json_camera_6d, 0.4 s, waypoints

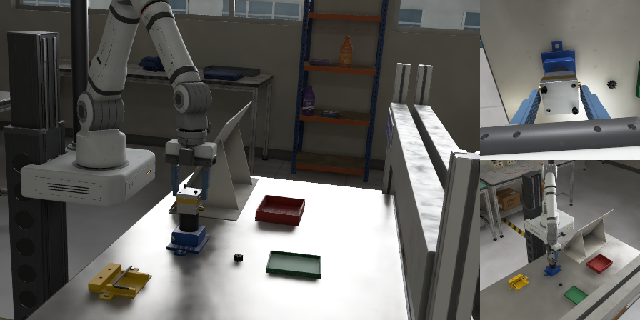R -117 77 1342, -5 97 25, 97 10 -20, 60. Base. Camera 1349, 5 -97 -25
{"arm": {"position": [-0.117, 0.077, 1.342], "rotation": [0.219, -0.231, 0.948, 0.975, 0.097, -0.202], "gripper": 0.060}, "base": [0.000, 0.000, 0.000]}

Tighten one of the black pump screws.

{"arm": {"position": [-0.116, 0.050, 1.334], "rotation": [0.151, -0.237, 0.960, 0.988, 0.079, -0.136], "gripper": 0.060}, "base": [0.000, 0.000, 0.000]}
